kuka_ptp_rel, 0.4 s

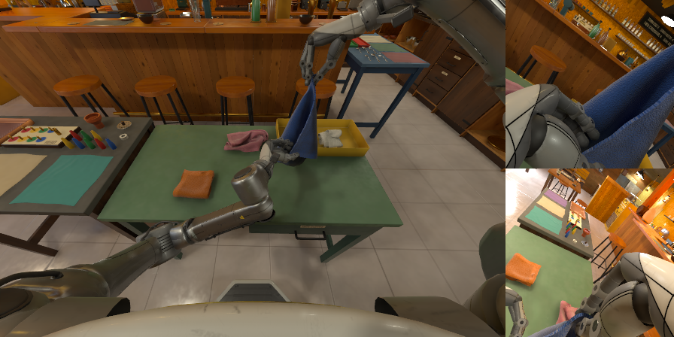R joints 74 65 -38 108 108 -72 -7, 618 -163 1215, 5 13 -99, 35 93 14, 0, tips 17 40 135, 25 56 136, 7 56 136, -11 51 132. L joints 29 12 -59 119 -22 -66 129, 550 -137 1012, 36 -88 -31, -93 -38 0, 28, tips 15 -29 135, 25 -73 136, 6 -73 135, -11 -73 131. Torso joints 720. Base. Head 0 50. Camera 133 -2 1414, 64 0 -77, 0 -100 0

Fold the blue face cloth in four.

L: PTP_REL {A1 0.98, A2 -0.67, A3 -1.02, A4 -1.44, A5 -0.66, A6 -0.12, A7 1.40}
